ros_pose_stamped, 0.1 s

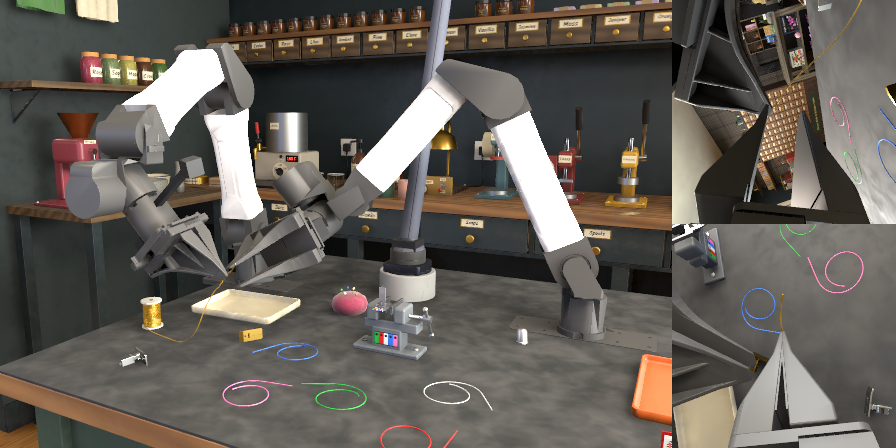R 379 -114 978, -6 65 -75, 99 -4 -12, 0. L 330 -124 960, 98 -1 -20, -18 43 -89, 27. Camera 975 381 1179, -87 -47 -18, -47 88 0
right_pose: {position: {x: 0.3791, y: -0.1140, z: 0.9783}, orientation: {x: -0.689, y: -0.635, z: -0.212, w: 0.279}}
right_gripper: {position: 0.0000}
left_pose: {position: {x: 0.3297, y: -0.1241, z: 0.9601}, orientation: {x: -0.413, y: 0.657, z: -0.340, w: 0.532}}
left_gripper: {position: 0.0270}

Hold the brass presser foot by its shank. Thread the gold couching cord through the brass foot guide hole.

right_pose: {position: {x: 0.3791, y: -0.1140, z: 0.9783}, orientation: {x: -0.688, y: -0.635, z: -0.212, w: 0.279}}
left_pose: {position: {x: 0.3294, y: -0.1235, z: 0.9598}, orientation: {x: -0.412, y: 0.659, z: -0.337, w: 0.532}}
